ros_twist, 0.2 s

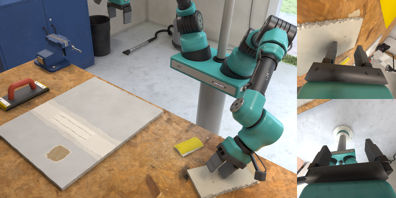R 554 -199 276, 0 0 -100, 0 -100 0, 94. L 784 528 44, 55 -34 -76, 64 -41 65, 49. Camera 1360 819 736, -57 -59 -58, -72 70 0

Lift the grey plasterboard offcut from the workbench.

right_twist: {linear: {x: 0.000, y: 0.000, z: 0.000}, angular: {x: 0.00, y: 0.00, z: 0.00}}
right_gripper: {position: 0.094}
left_twist: {linear: {x: -0.152, y: 0.054, z: 0.000}, angular: {x: 0.00, y: 0.00, z: 0.00}}
left_gripper: {position: 0.050}
